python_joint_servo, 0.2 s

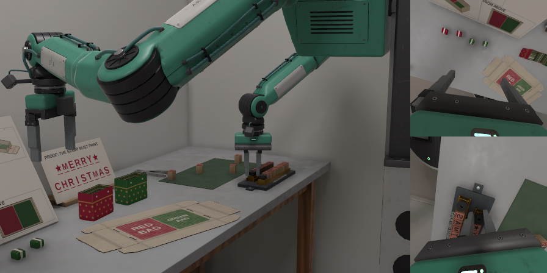R joints 22 65 -72 109 46 -58 -56, 350 -372 42, 1 0 -100, 95 32 0, 22. L joints 41 42 -46 94 56 -98 36, 593 303 234, 0 0 -100, 0 -100 0, 110. Torso joints 829. Base. Camera -117 1284 486, 35 -92 -19, -94 -35 -1
right.servo_j([0.385, 1.139, -1.260, 1.902, 0.796, -1.019, -0.985])
right.gripper.move(0.022)
left.servo_j([0.718, 0.731, -0.798, 1.647, 0.979, -1.712, 0.629])
left.gripper.move(0.110)
torso.move(0.829)
base.move(0.000, 0.000, 0.000)

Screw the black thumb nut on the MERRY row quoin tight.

right.servo_j([0.322, 1.122, -1.167, 1.893, 0.798, -1.051, -0.544])
right.gripper.move(0.016)
